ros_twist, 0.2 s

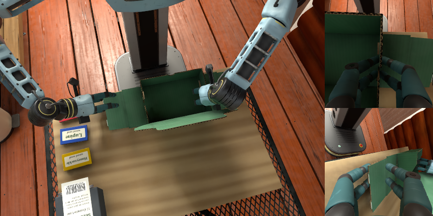R 384 -219 791, -25 76 -60, 26 65 72, 28, tips 19 -22 131, 19 22 131, -19 23 131, -19 -23 131. L 430 103 786, -46 0 -89, -1 100 0, 0, tips 18 10 128, 19 -5 128, -19 -7 128, -19 7 128. Base. Camera 773 -133 1560, -39 10 -92, 24 97 0

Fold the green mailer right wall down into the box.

right_twist: {linear: {x: -0.010, y: 0.004, z: -0.001}, angular: {x: 0.12, y: -0.52, z: -0.04}}
right_gripper: {position: 0.028}
right_thumb: {thumb_x: 0.000, thumb_y: 0.000, thumb_z: 0.000}
right_index: {index_x: 0.000, index_y: 0.000, index_z: 0.000}
right_middle: {middle_x: 0.000, middle_y: 0.000, middle_z: 0.000}
right_ring: {ring_x: 0.000, ring_y: 0.000, ring_z: 0.000}
left_twist: {linear: {x: -0.018, y: 0.003, z: -0.034}, angular: {x: 0.02, y: -0.60, z: 0.00}}
left_gripper: {position: 0.000}
left_thumb: {thumb_x: 0.000, thumb_y: 0.000, thumb_z: 0.000}
left_index: {index_x: 0.000, index_y: 0.000, index_z: 0.000}
left_middle: {middle_x: 0.000, middle_y: 0.000, middle_z: 0.000}
left_ring: {ring_x: 0.000, ring_y: 0.000, ring_z: 0.000}
cmd_vel: {linear: {x: 0.000, y: 0.000}, angular: {z: 0.00}}
